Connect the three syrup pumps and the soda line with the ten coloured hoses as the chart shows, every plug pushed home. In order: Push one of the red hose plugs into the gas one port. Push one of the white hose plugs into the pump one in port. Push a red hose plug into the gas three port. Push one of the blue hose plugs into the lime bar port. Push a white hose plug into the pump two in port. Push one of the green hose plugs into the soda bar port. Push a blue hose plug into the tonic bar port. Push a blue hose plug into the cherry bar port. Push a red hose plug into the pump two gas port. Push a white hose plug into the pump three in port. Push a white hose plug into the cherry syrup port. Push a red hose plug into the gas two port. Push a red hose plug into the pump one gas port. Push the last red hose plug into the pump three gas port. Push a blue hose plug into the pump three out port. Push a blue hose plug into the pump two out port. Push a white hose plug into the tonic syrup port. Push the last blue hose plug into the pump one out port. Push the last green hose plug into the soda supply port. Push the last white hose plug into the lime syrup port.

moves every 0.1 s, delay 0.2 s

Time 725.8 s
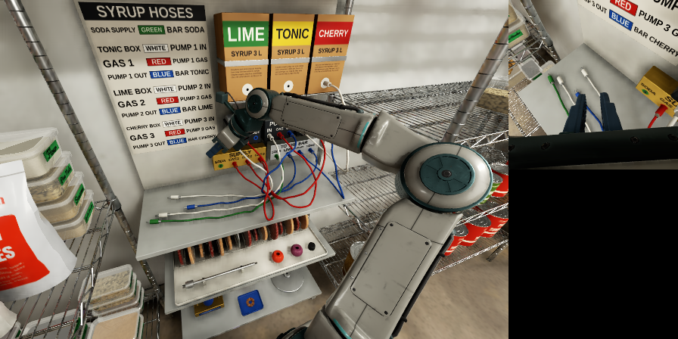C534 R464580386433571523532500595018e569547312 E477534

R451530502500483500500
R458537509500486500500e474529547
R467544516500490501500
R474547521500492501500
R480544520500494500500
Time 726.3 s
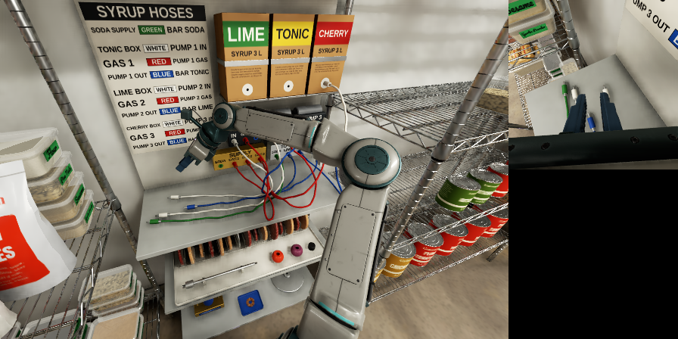C534 R440594386430571502503500600018e556557335 E477534

R484537518500496500500
R489527513501498500500
R493518510501498500500
R497509505
R499503502
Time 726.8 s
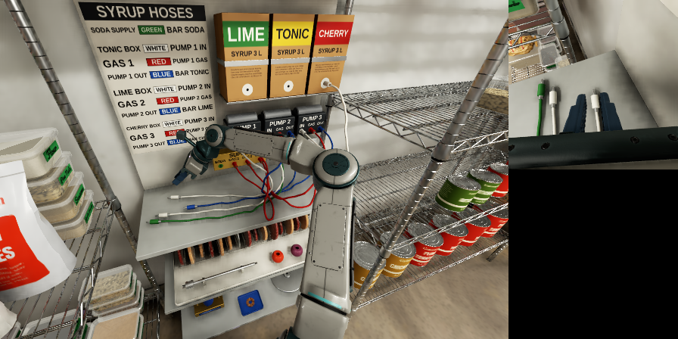C534 R431613395429571496494500600018e547571349 E477534

hold
hold
hold
R498511498500498500500
R495522497500496500500
R493532497500495500500
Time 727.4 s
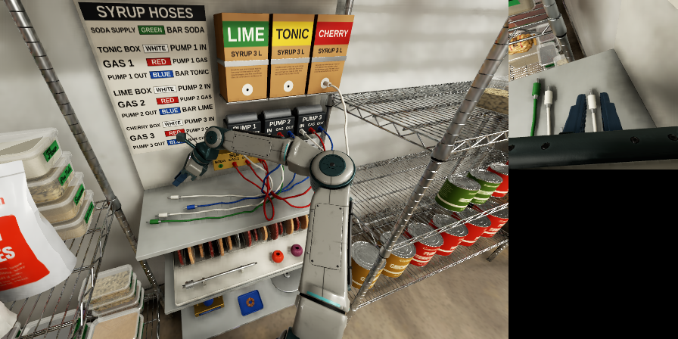C534 R430614396430571496493500600018e546573351 E477534

R494532497500496500500
R497527498
R499520500500499500500
R500512500
R500508500
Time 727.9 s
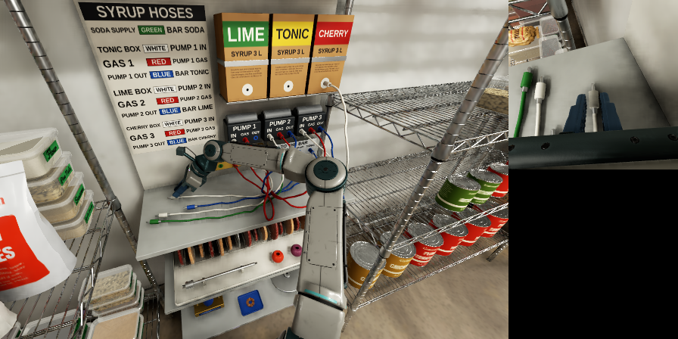C534 R428626394430571491487500599018e545580355 E477534

hold
hold
hold
R500500500500500500482
hold
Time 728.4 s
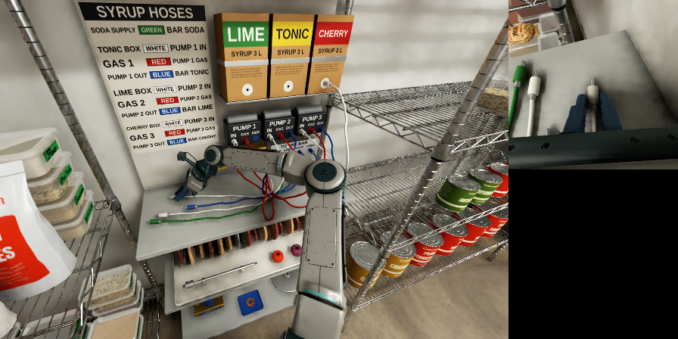C534 R428631394430571491487500599018e545582356 E477534

hold
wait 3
R502488495
R504473490
R508456485500502500500
R510449485500504500500
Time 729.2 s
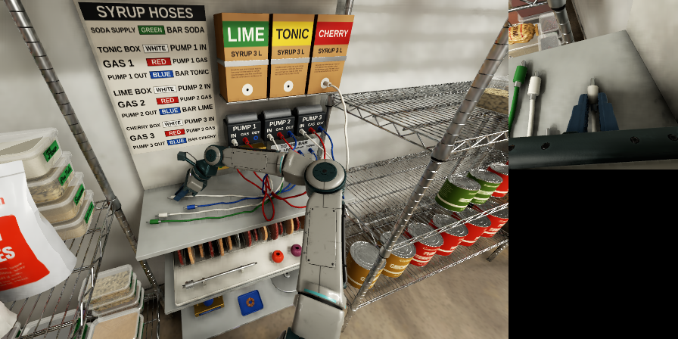C534 R428630393430571491487500599013e546581355 E477534

R513444485500506500500
R514443486500507500500
R515443487499507500500
R515444487499507500500
R515444488500508500500
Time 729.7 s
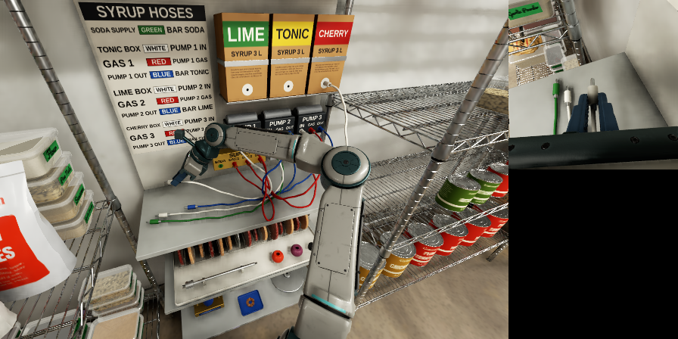C534 R433605387429571497495499600013e551566344 E477534

R517444488500508500500
R521446491500510500500
R528450495500512500500
R536455498500514500500
R543461502500515500500
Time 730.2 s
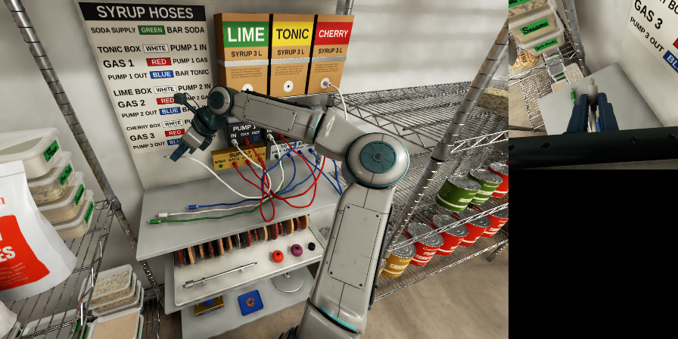C534 R441580382430571505507500600013e555551329 E477534

R550469507500517500500
R554476511500518500500
R556480513500519500500e518493465
R557482514500519500500e515495467
R557482513500520500500e511494468
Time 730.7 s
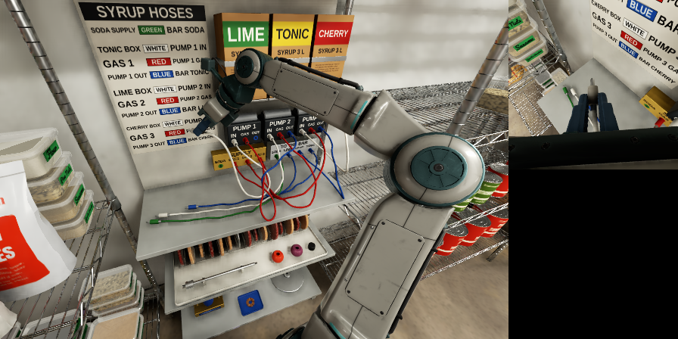C534 R464559383434571526536500593013e563542309 E477534

R557482513500520500500
R557481513500519500500
R558482514499519500500
R558482514500520499500
R558482515500520499500
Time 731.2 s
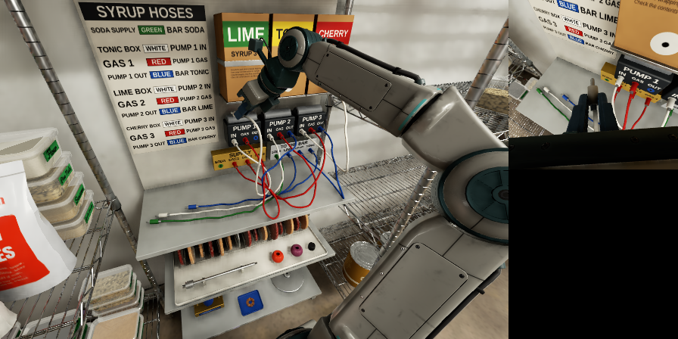C534 R493550390446570546565500576013e568539293 E477534

R557483518501520499500e494494489
R554486522501520498500e491494496
R545492525502518497500
R535495525502515496500
R524499522502511496500
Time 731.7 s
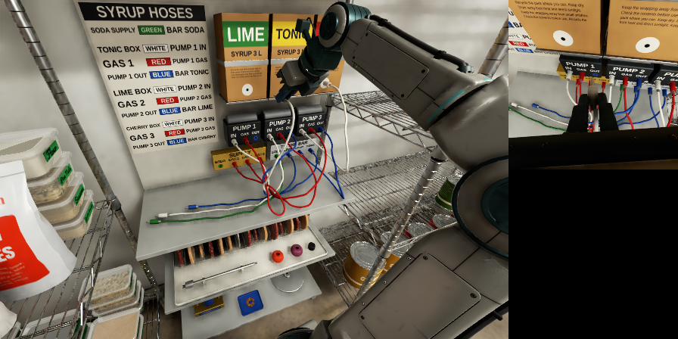C534 R521542398465571562587499550013e566536286 E477534

R514500517501508497500
R507501509501504498500
R502500504
hold
hold
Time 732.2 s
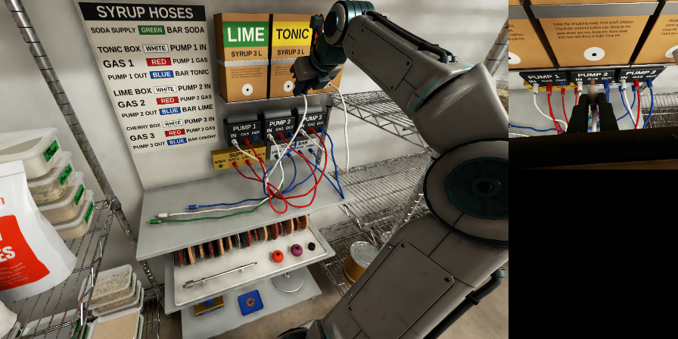C534 R533541407480571568594494534013e561534289 E477534

hold
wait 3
R499499510
R498499520
R495499524
R495499520
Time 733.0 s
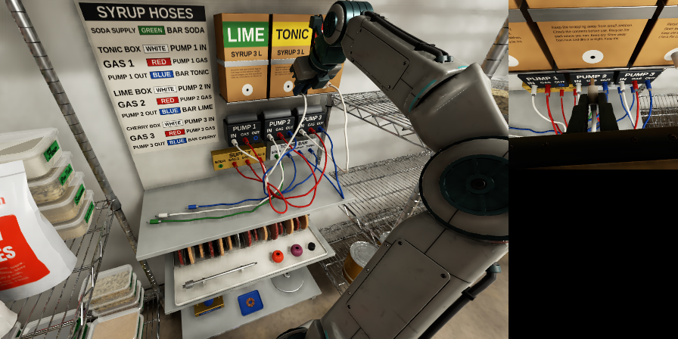C534 R533540409481570568594493534013e560534290 E477534

R495499514
R497500512
R497499509
R497499509
R497499510
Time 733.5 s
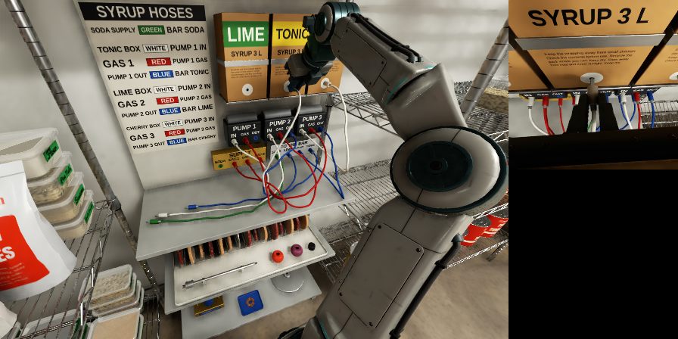C534 R530540419481571568594493534013e558536300 E477534

R496500511
R497500510
R497500512
R497500510
R497500510
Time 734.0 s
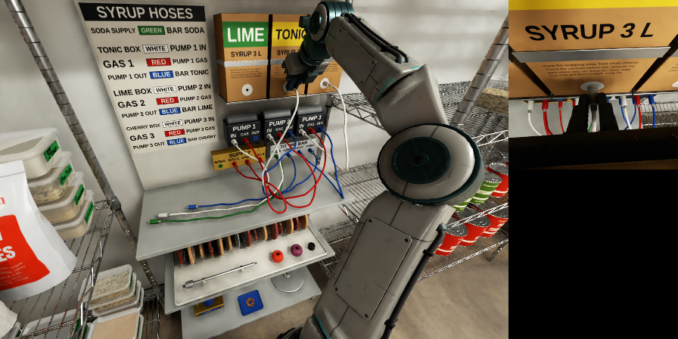C534 R529540422481572567594493534013e557537305 E477534

hold
R498500510
hold
hold
R500500504
R501500499
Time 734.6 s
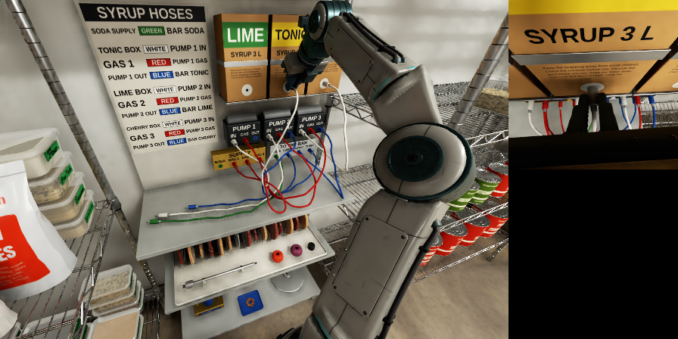C534 R529540423481572566594493534013e556538307 E477534

R501500498
R501500498
hold
R501499498500500500500
hold
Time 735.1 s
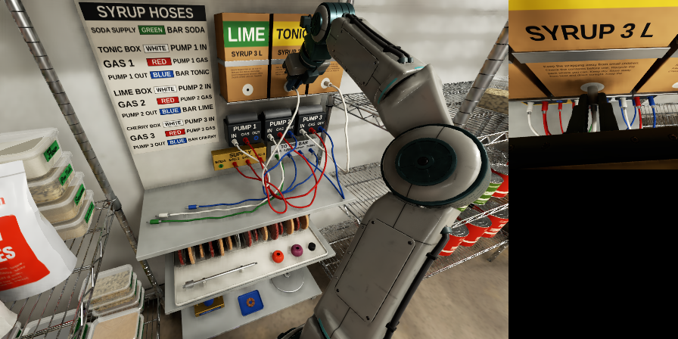C534 R529540421481570568594493534013e557537303 E477534

hold
R501500499500500500514
R501500500500500500511
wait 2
R499500500
R498500500
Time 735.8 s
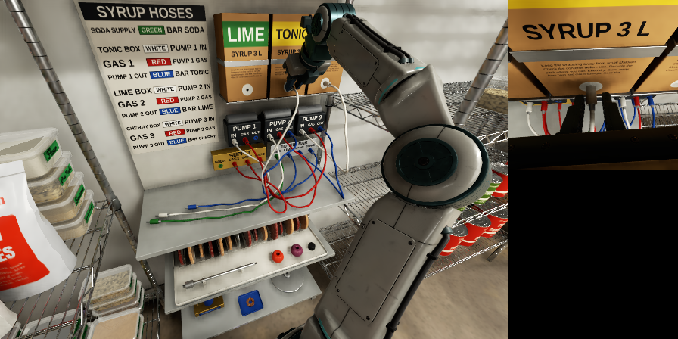C534 R530540422481570569594493533024e557537303 E477534

hold
hold
hold
R503490491
R504482480500499500500
R494479467499495501500
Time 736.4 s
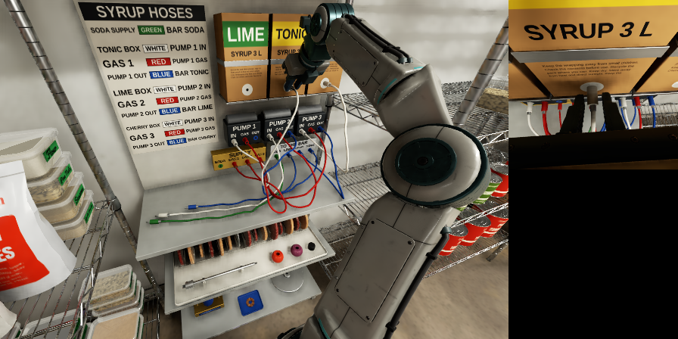C534 R529540422481570568594493533024e557537304 E477534

R480485461499490502494
R464496462498485503500
R455506465498483503500
R451516472497481503500
R453522476498480502500
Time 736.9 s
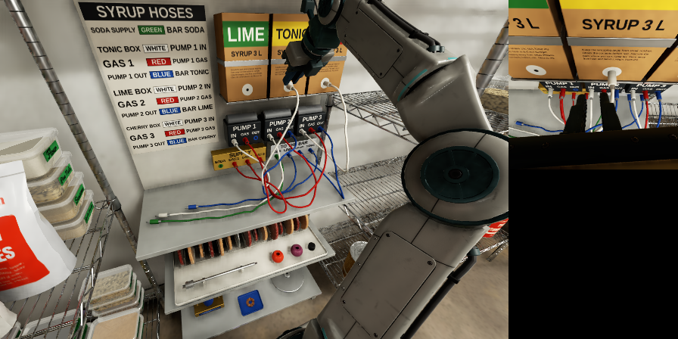C534 R523533407472570565590495544018e558534294 E477534

R456527482499479502500
R458530486499479501500e519515516
R459532488499479501500
R461533491499480500500
R462534491500480500500
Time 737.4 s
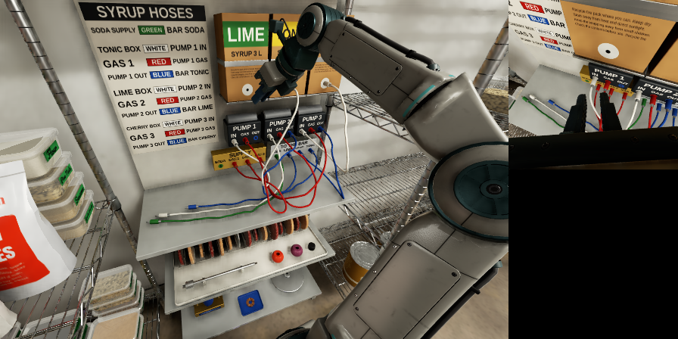C534 R500544396450571550570499571018e566538294 E477534

R462534492500480500500
R463534492500480500500
R463533492500480500500
R463534491500480500500
R463535491500480500500
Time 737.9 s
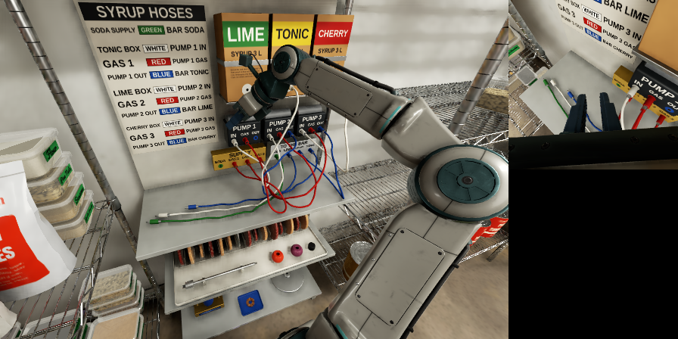C534 R481561391436571530542500591018e570546308 E477534

R463538491500481500500e494525539
R465542492500481500500e493527539
R469547493500483500500e493528537
R472549493500485500500e493526532
R477552494500488500500
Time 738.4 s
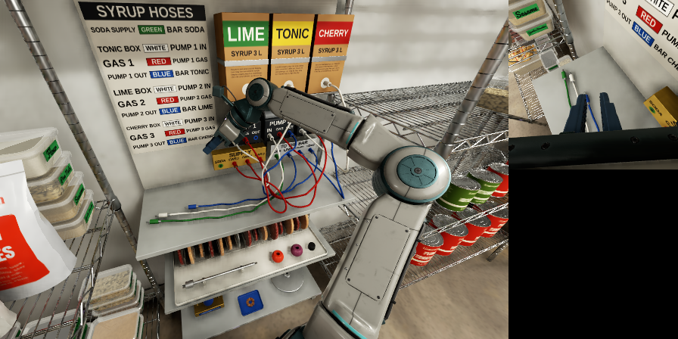C534 R463579387430571506509500600018e568557326 E477534

R482553496500490500500
R487549496500492500500
R490541497500494500500
R493530498500496500500
R496521499
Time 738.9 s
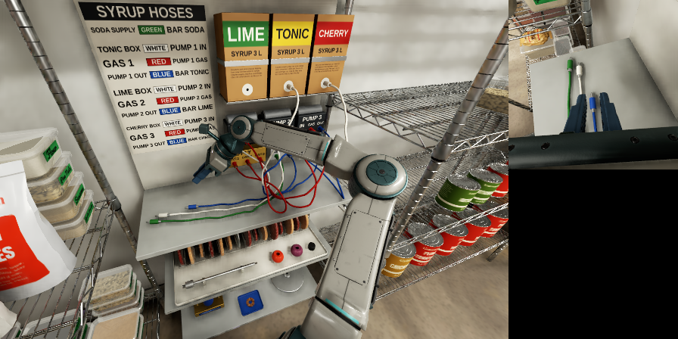C534 R451605384430571491487500599018e565570339 E477534

R498511499500499500500
hold
hold
hold
hold
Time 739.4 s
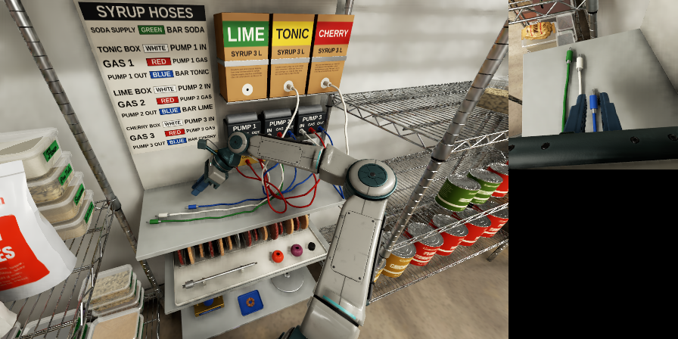C534 R449614383430571488483500599018e565574343 E477534

R497510499
R495521498
R493531497500501500500
R495532497
R496527498
R499520500
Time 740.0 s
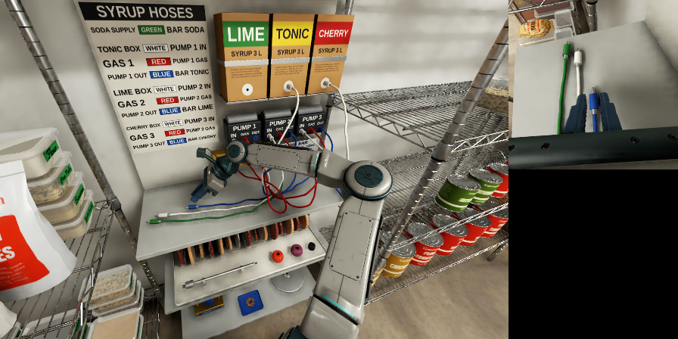C534 R448621382430571488484500599018e565576344 E477534

R500513500
R500508500
hold
R500501500
R500500500500500500482
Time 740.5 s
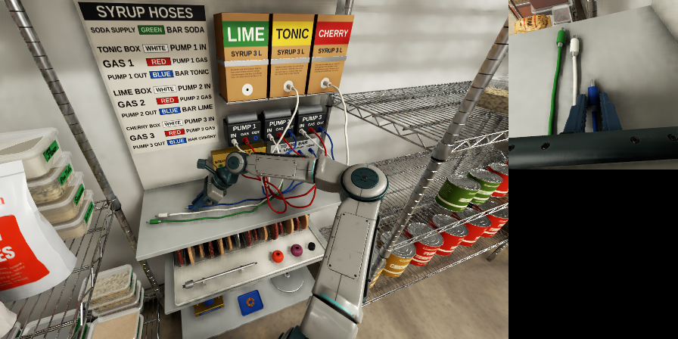C534 R447631382430571489484500599018e565580346 E477534

hold
hold
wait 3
R500487500
R501472500500501500500
R504456500500503500500
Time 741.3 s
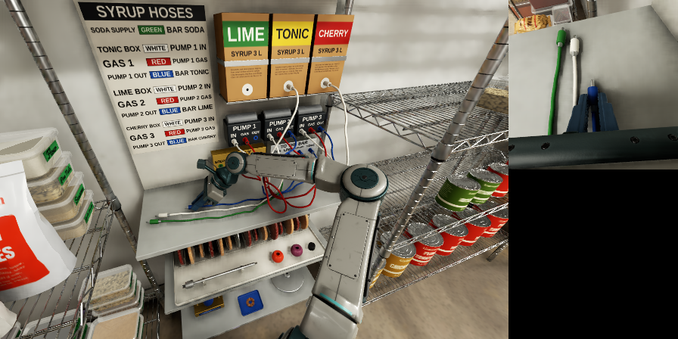C534 R447631382430571489484500599013e565580346 E477534

R507448500500505500500
R510443500500507500500
R511443500500509500500
R512444501500510500500
R513445502500510500500
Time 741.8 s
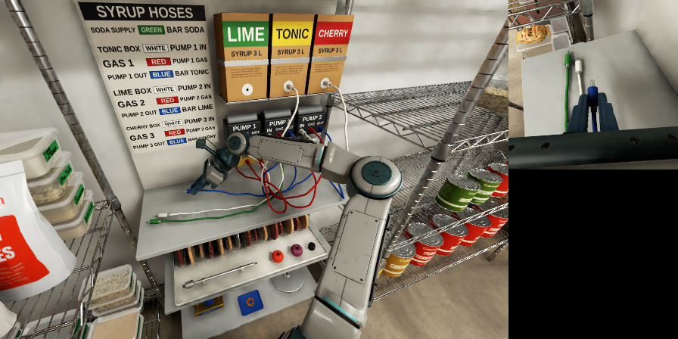C534 R449610382430571494491500600013e565569339 E477534

R517447503500512501500
R521451505500515501500e505475469
R526460507500518500500e506476466
R527472509500519500500
R529485510500520500500
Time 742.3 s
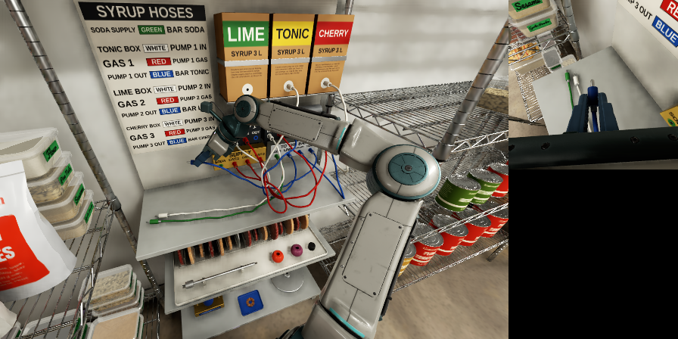C534 R457584384430570508511500599013e567555325 E477534

R530493511500520500500
R530498511500520500500
R530499512500520500500
R530500512500520500500
R530501512500519500500
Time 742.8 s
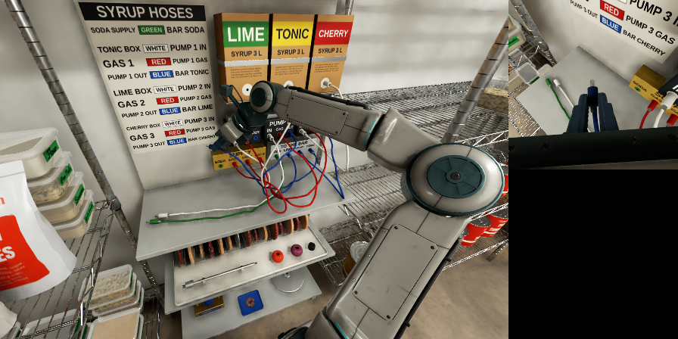C534 R470576388435571529541500591013e569545307 E477534

R531501511500519500500
R531501511500520499500
R531501512500520499500
R530503514500520500500
R532509519500520500500
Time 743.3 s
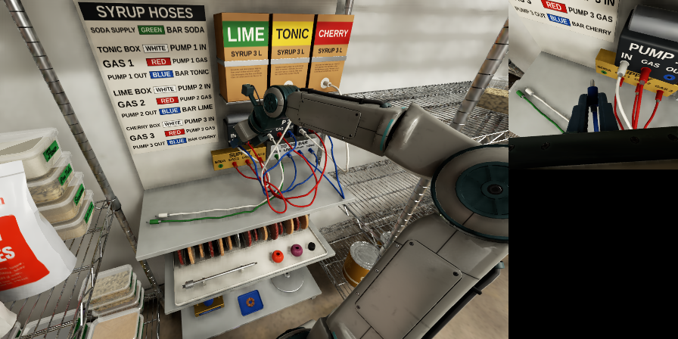C534 R485576394448570549569500572013e566537292 E477534

R531514522500519500500e477489493
R528519524500517499500e478491501
R523521523500514500500
R516518519500510500500
R510514514500506500500
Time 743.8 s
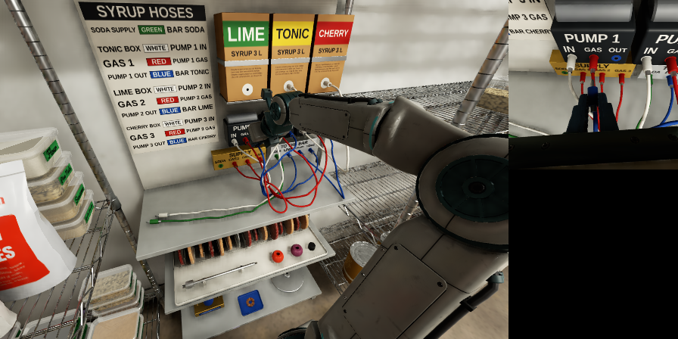C534 R502581404470571564590500543013e555531286 E477534

R505507507
hold
hold
R500500500
hold
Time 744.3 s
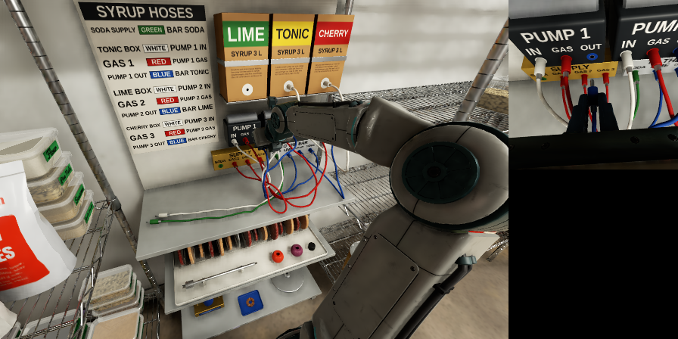C534 R507587410476571567594500534013e551530289 E477534

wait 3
R498499509
R496498518
R494498522
R494498519
R495498515
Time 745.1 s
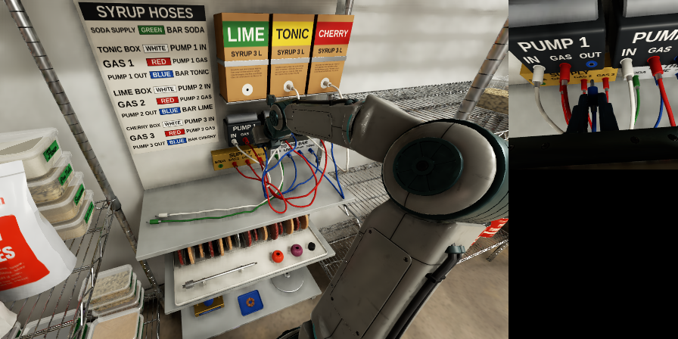C534 R506587414476571566594500534013e551531292 E477534

R496500512
R497500509
R497500509
R497499510
R496499511
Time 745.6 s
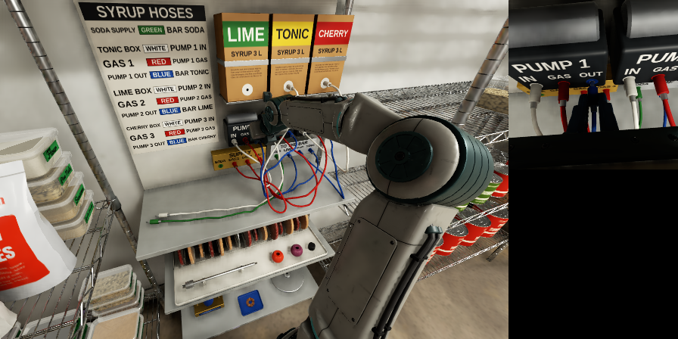C534 R504586421476571566594500534013e550533300 E477534

R497499511
R496499512
R497499510
R497499510503500501500
hold
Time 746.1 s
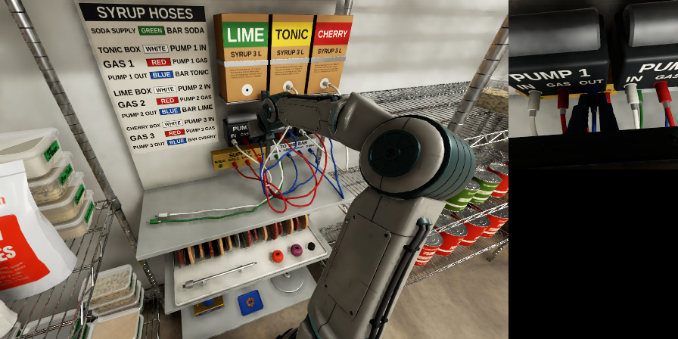C534 R503586424477573565594500534013e549534305 E477534

hold
R499500504
R501500499
R501500498
R501500498501500500500
hold
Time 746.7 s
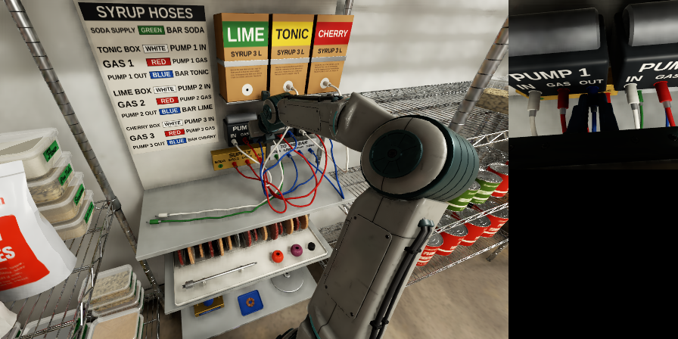C534 R503587423476572566594500534013e550534303 E477534

hold
R500500500500500500515
R500500500500500500511
hold
hold
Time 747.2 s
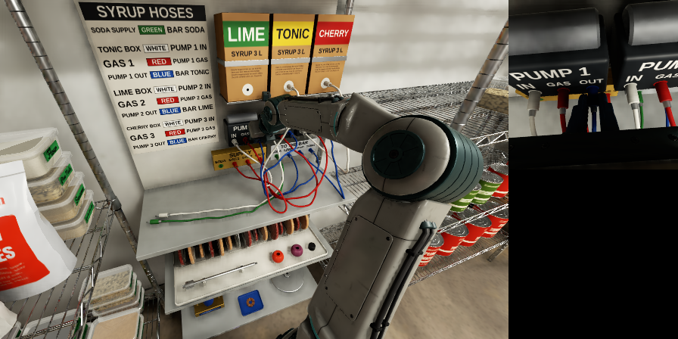C534 R503587423476570567594500533013e549533302 E477534

hold
hold
R499500500
hold
hold
hold
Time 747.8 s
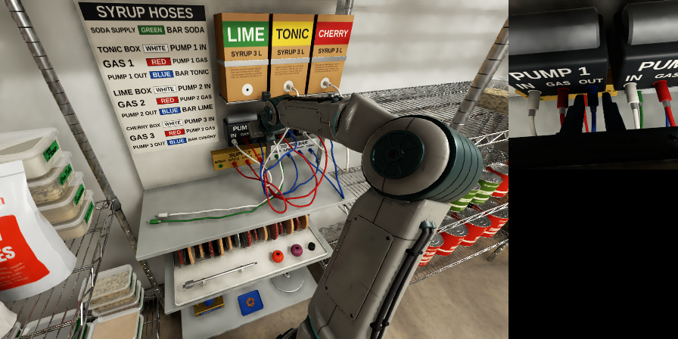C534 R503587423476571567594500533024e550533302 E477534

R503491491
R505481480500499500500
R499475465500496500500
R488477457499493500494
R475482453499489500500
R466488453500486500500
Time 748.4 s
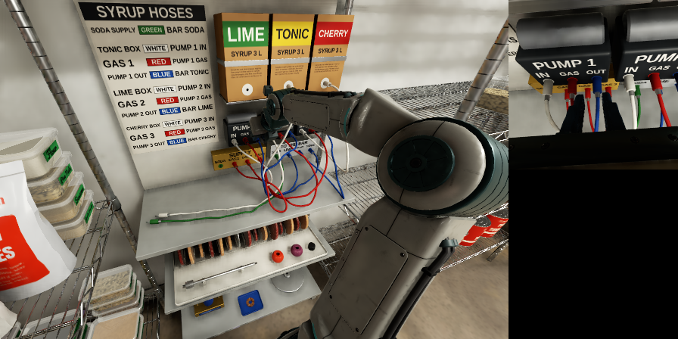C534 R503580413474570566593500536024e550531295 E477534

R460494456500483500500
R456496459500482500500
R455498465499480500500
R456502470499480500500e517510516
R458504478500479500500
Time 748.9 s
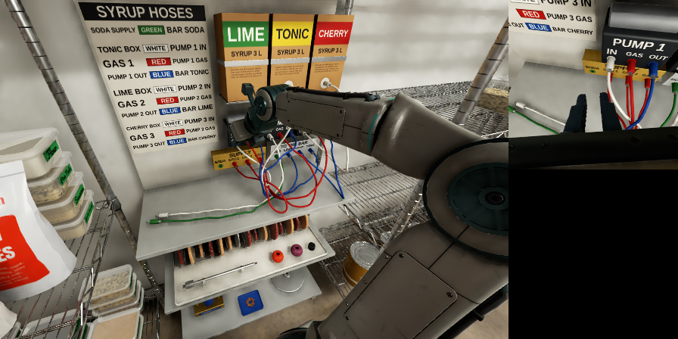C534 R485574392458570557581500559018e556531284 E477534

R459506482500479500500
R460506485500479500500
R460507485500480500500
R461507485500480500500
R460507486499480501500
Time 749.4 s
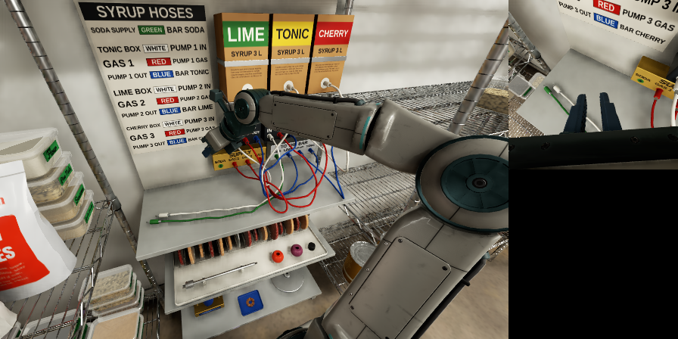C534 R465577382441571539555499584018e561536295 E477534

R461507486499480501500
R461507486500480500500e491518542
R461510485501480500500e488519542
R461515486500480500500
R463525487500480500500
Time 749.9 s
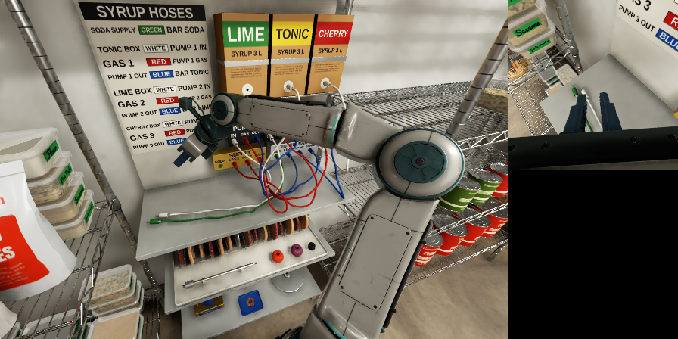C534 R445580374431571516523500597018e559542314 E477534

R465535488500481500500
R472546490500485500500
R478551492500488500500
R485548494500492501500
R489542497500494501500
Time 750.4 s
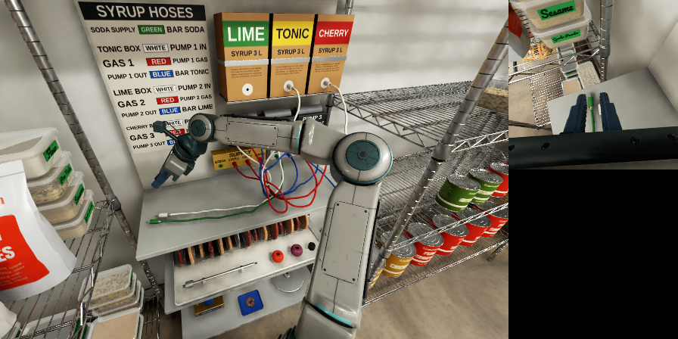C534 R428597368430571495492500600018e550554334 E477534

R494531497500496500500
R496521498
R498510499500499500500
hold
hold
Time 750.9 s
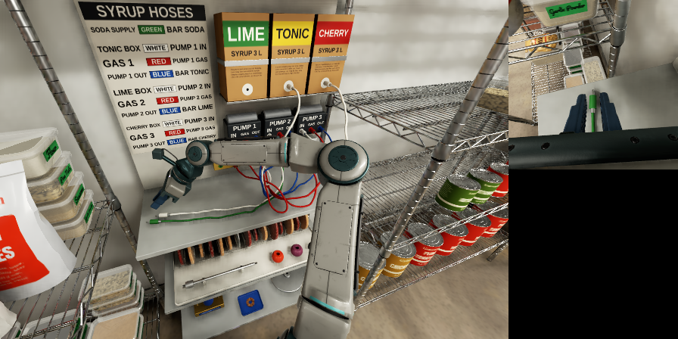C534 R423614366430571488484500599018e547562343 E477534

R500500500
hold
R498506499500501500500
R495515497500503500500
R493525496500505500500
R492531495500506500500
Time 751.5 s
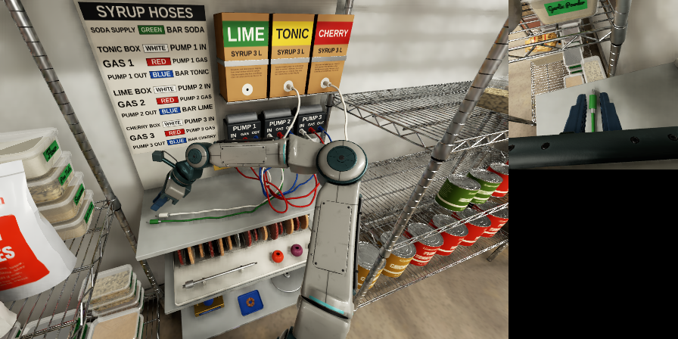C534 R423615366430571488484500599018e546563344 E477534

R494530496500505500500
R496524498
R499516499
R500510500
R500505500
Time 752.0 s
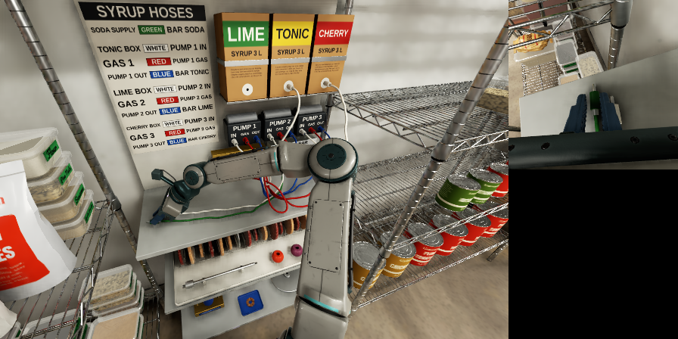C534 R420628364429571494491500600018e543562344 E477534

hold
R500501500
R501500500501500500482
hold
hold
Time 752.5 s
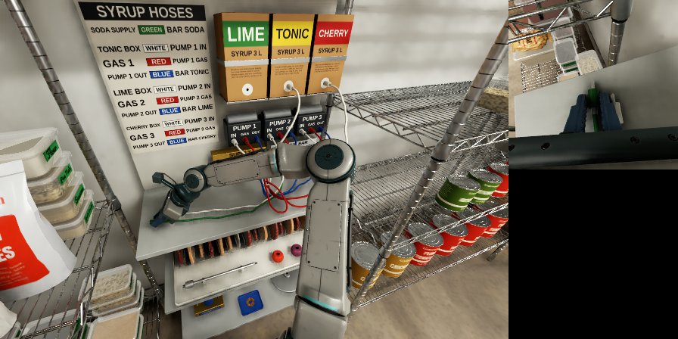C534 R420631364429571494491500600018e542563345 E477534

hold
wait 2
R500487500
R501472501500502500500
R506457504500506500500
R511451507499511500500
